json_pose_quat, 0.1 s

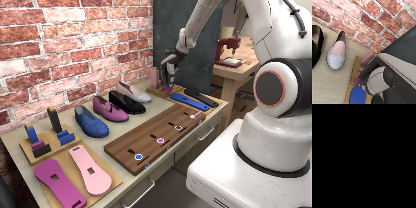R 647 -323 84, -9 3 -100, 96 -28 -9, 0, tips 21 54 176, 34 74 179, 9 76 178, -14 60 80, -31 59 72. Base. Camera 28 453 495, 60 -64 -48, -73 -68 0
{"arm": {"position": [0.647, -0.323, 0.084], "rotation": [0.038, -0.798, -0.601, 0.025], "gripper": 0.000, "thumb": [0.021, 0.054, 0.176], "index": [0.034, 0.074, 0.179], "middle": [0.009, 0.076, 0.178], "ring": [-0.014, 0.060, 0.080], "little": [-0.031, 0.059, 0.072]}, "base": [0.000, 0.000, 0.000]}

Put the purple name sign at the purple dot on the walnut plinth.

{"arm": {"position": [0.627, -0.306, 0.092], "rotation": [0.069, -0.833, -0.547, 0.043], "thumb": [0.023, 0.074, 0.170], "index": [0.031, 0.063, 0.175], "middle": [0.008, 0.067, 0.174], "ring": [-0.015, 0.060, 0.080]}}
